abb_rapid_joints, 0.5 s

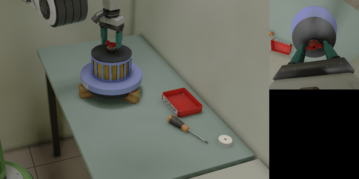R joints -138 81 100 90 -81 -80 -24, 321 489 246, 0 0 -100, -95 32 0, 63. Torso joints 544. Base. Camera 760 -981 998, -18 82 -54, 97 24 3
MoveAbsJ [-138.5,81.0,99.7,89.7,-81.0,-80.3,-23.8], vmax, fine, tool0;
g_MoveTo 63.0;
Set_torso [544.2];
Set_base [0.0,0.0,0.0];

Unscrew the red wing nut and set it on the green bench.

MoveAbsJ [-138.5,81.0,99.7,89.7,-81.0,-80.3,-23.6], vmax, fine, tool0;
g_MoveTo 39.0;
Set_base [0.3,0.0,0.0];
